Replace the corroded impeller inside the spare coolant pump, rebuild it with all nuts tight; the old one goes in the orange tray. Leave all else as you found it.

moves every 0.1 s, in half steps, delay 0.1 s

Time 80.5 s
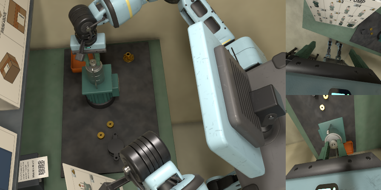C557 R447776467500600500404500473025e518718497 L495721330500600501478499598110e542703280

R500500500498384499500
R500500500498384499500
R500500500500386500500
R500500500500384500500
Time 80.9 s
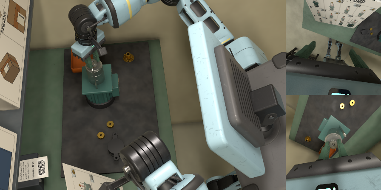C557 R447776467500600500459501409025e517722499 L495721330500600501478499598110e542703280

R498500499500386500500e497518508
R498500499500386500500
R498500499498386499500
R498500499498386499500
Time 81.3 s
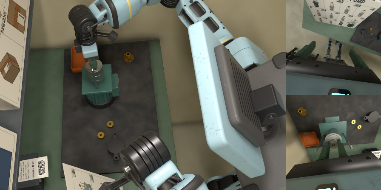C557 R447776467500600501532501405025e516724500 L495721330500600501478499598110e542703280

R498500499498384499500
R498500499497384500500e498516506
R498500499497384500500
R498500499498386499500
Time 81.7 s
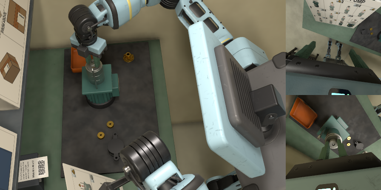C557 R447776468500600501593501463025e516726500 L495721330500600501478499598110e542703280

R498500499500384500500
R498500499498384499500e498512503
R500500500498386499500
R500500500500386500500
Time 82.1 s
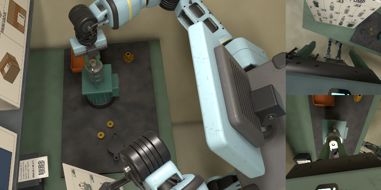C557 R447776468500600500583500556025e516729501 L495721330500600501478499598110e542703280

R501500498500386500500
R501500498500384500500e496512502
R500500500500384500500
R500500500500410500514
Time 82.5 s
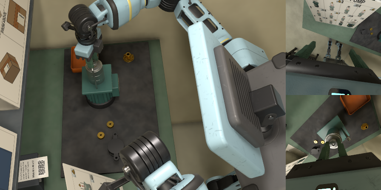C557 R447776467499600500522500598025e515730502 L495721330500600501478499598110e542703280

R500500500500456500510
hold
hold
hold
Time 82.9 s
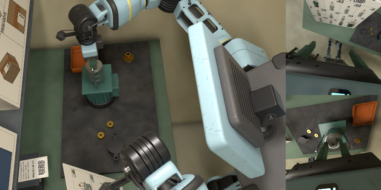C557 R447776467500600500481500598035e515731502 L495721330500600501478499598110e542703280

hold
R500500500500548500500
R500500500500596500500
R500500500500614500500e503494500
R500500500500614500500
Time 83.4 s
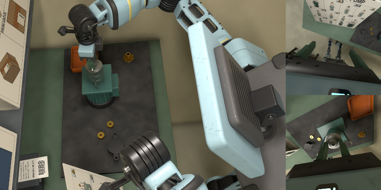C557 R447776467500600500517500599035e515730501 L495721330500600501478499598110e542703280

R500500500500614500500e503494500
R500498500500614500500
R500500500500614500500e501494498
R500500500500616500500
